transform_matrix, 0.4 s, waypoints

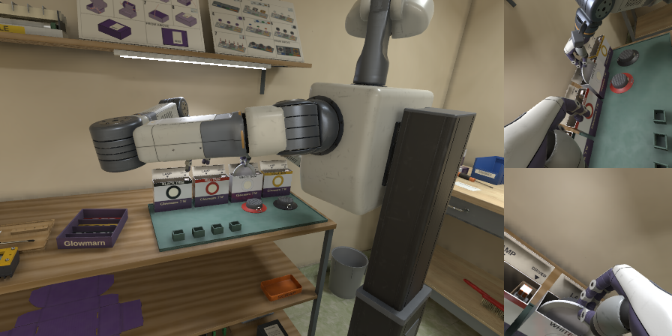R 629 -130 189, 25 -7 -97, 93 -26 26, 0, tips 15 41 124, 24 53 126, 7 54 125, -10 43 55, -22 42 51. L 542 161 252, 0 0 -100, -41 91 0, 90, tips 15 6 124, 24 -99 125, 7 -99 125, -10 -40 66, -21 -39 59. Camera -304 657 564, 71 -63 -31, -65 -76 7
right matrix: 0.269 0.930 0.249 0.629 0.963 -0.259 -0.074 -0.130 -0.005 0.260 -0.966 0.189; gripper: 0.000; thumb: 0.015 0.041 0.124; index: 0.024 0.053 0.126; middle: 0.007 0.054 0.125; ring: -0.010 0.043 0.055; little: -0.022 0.042 0.051
left matrix: -0.910 -0.414 0.001 0.542 -0.414 0.910 0.000 0.161 -0.001 0.000 -1.000 0.252; gripper: 0.090; thumb: 0.015 0.006 0.124; index: 0.024 -0.099 0.125; middle: 0.007 -0.099 0.125; ring: -0.010 -0.040 0.066; little: -0.021 -0.039 0.059

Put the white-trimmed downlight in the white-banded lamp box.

right matrix: 0.270 0.933 0.237 0.631 0.963 -0.260 -0.071 -0.131 -0.005 0.248 -0.969 0.153; thumb: 0.021 0.078 0.102; index: 0.018 0.032 0.115; middle: 0.004 0.034 0.113; ring: -0.010 0.043 0.056; little: -0.022 0.041 0.051
left matrix: -0.910 -0.414 0.000 0.542 -0.414 0.910 0.001 0.161 -0.001 0.001 -1.000 0.252; middle: 0.007 -0.100 0.125
